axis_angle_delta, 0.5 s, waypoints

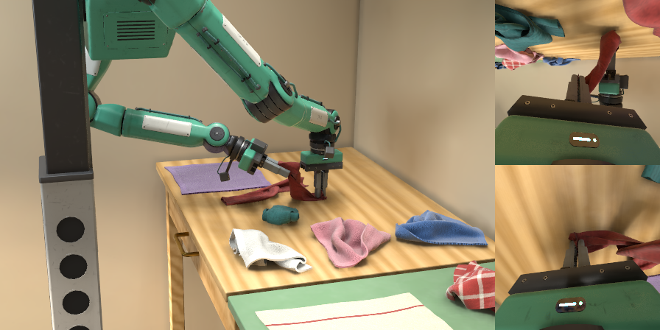R 572 77 156, -2 -2 -100, -100 -4 2, 5. L 450 27 245, 83 -38 -41, 47 87 15, 2. Base. Camera -136 -1748 846, 25 92 -30, 97 -26 0

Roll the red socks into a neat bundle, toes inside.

right position: 0.0 0.0 -0.2; rotation: -0.83 -0.35 -0.43 0.1; gripper: 0.4
left position: 0.0 0.1 -0.1; rotation: 0.99 0.06 -0.14 0.5; gripper: 0.0
base: 0.0 0.0 0.0
